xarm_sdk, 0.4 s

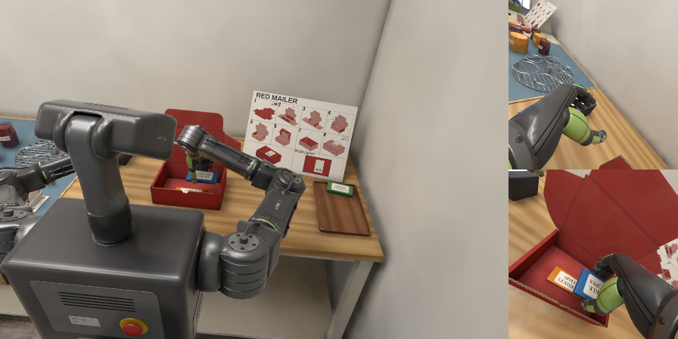R 528 -24 930, -1 0 -100, 100 -1 -1, 53, tips 14 13 124, 20 81 125, 4 82 125, -12 82 121, -28 78 109. L 668 241 981, 85 -32 -43, -36 -93 -1, 60, tips 15 -9 125, 21 -84 125, 4 -85 125, -12 -85 122, -27 -87 109. Base. Camera -355 -233 1587, 82 1 -57, 7 -100 7
right.set_servo_cartesian([528.0, -24.2, 929.9, -179.6, -0.2, 89.6])
right.set_gripper_position(470)
right.move_thumb(14.2, 13.1, 124.0)
right.move_index(20.3, 80.8, 125.2)
right.move_middle(3.6, 81.7, 125.0)
right.move_ring(-11.9, 82.3, 121.2)
right.move_little(-27.7, 77.6, 109.1)
left.set_servo_cartesian([667.7, 240.8, 980.7, -178.9, -64.6, -21.8])
left.set_gripper_position(531)
left.move_thumb(15.0, -9.2, 124.6)
left.move_index(20.8, -83.9, 125.3)
left.move_middle(4.2, -84.6, 125.3)
left.move_ring(-12.4, -84.9, 121.6)
left.move_little(-27.2, -86.7, 109.3)
base.move(0.0, 0.0, 0.0)

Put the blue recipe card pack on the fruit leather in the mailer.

right.set_servo_cartesian([545.8, 21.2, 888.3, -179.9, -0.4, 89.6])
right.set_gripper_position(339)
right.move_thumb(14.6, 31.0, 121.2)
right.move_index(20.1, 71.6, 124.2)
right.move_middle(3.9, 75.6, 124.2)
right.move_ring(-12.4, 80.3, 121.7)
right.move_little(-27.8, 77.4, 109.1)
left.set_servo_cartesian([667.7, 241.1, 980.6, -178.9, -64.6, -21.9])
left.set_gripper_position(530)
left.move_thumb(15.0, -9.3, 124.6)
left.move_index(20.8, -83.9, 125.1)
left.move_middle(4.2, -84.2, 125.3)
left.move_ring(-12.4, -85.1, 121.6)
left.move_little(-27.2, -86.9, 109.3)
base.move(-0.1, 0.0, 0.0)
